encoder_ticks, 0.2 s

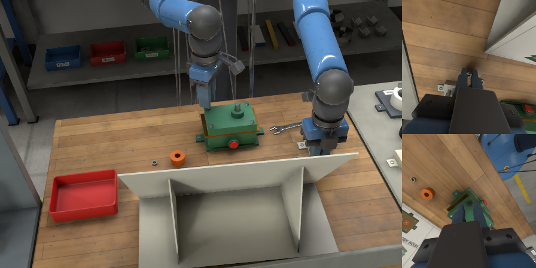R joints -24 14 96 0 -110 138, 475 -42 108, 0 0 -100, -91 40 0, 22. L joints 1 34 50 0 -84 5, 622 223 26, 0 -1 -100, 11 -99 1, 12. Torso joints 818. Base. Camera 1353 -45 839, -72 -1 -70, 2 100 -4
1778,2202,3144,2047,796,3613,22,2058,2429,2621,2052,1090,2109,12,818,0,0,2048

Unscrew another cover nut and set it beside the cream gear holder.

1778,2202,3144,2047,796,3613,22,2059,2434,2591,2052,1119,2108,0,818,0,0,2048
